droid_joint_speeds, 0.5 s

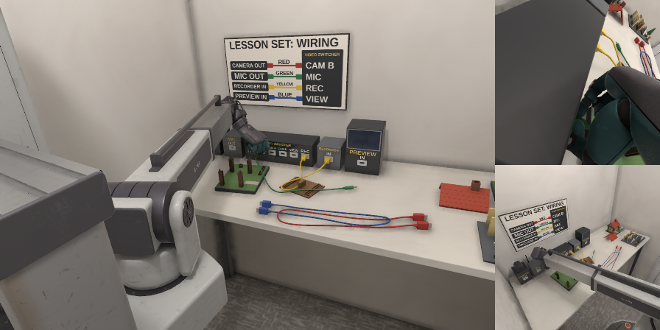R joints -25 88 288 -36 -100 110, 774 219 37, 4 0 -100, 7 -100 1, 0, tips 16 38 104, 20 57 105, 7 33 71, -8 28 64, -17 31 56. Torso joints 580. Base. Camera -276 -492 596, 73 54 -43, 56 -82 -8

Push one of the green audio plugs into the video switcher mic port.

[0.01, 0.00, 0.021, 0.01, -0.02, 0.00, 1.00, 0.000, 0.002, -0.001, 0.001, -0.003, -0.003, 0.000, 0.000, -0.002, 0.000, 0.000, 0.000, 0.000, 0.000, 0.000, 0.000, 0.000, 0.000, 0.000]
